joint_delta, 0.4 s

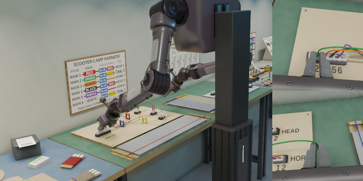R joints -6 25 -19 91 -5 -33 29, 537 -223 894, 70 8 -71, 12 -99 0, 4. L joints -18 25 -10 88 3 -24 31, 468 328 837, 70 9 -71, 13 -99 0, 7. Torso joints 917. Base. Camera -939 1242 1442, 75 -62 -24, -65 -76 -5

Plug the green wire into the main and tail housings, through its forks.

R500500499498501502500496 L475507499524511500503502 T501 B500500500
